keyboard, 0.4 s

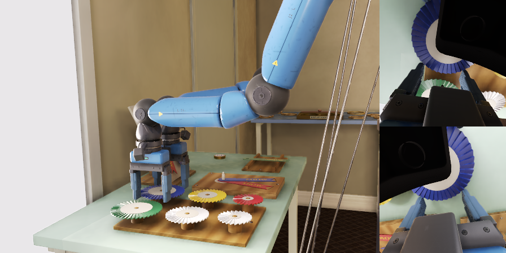R -67 325 1121, 0 100 0, -93 0 37, 80. L -114 324 1004, 0 100 -1, 93 0 -37, 79. Base. Camera 375, 0 14 99, 100 4 0

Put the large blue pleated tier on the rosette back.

R> d3 r19 w3 L> d2 r20 w2
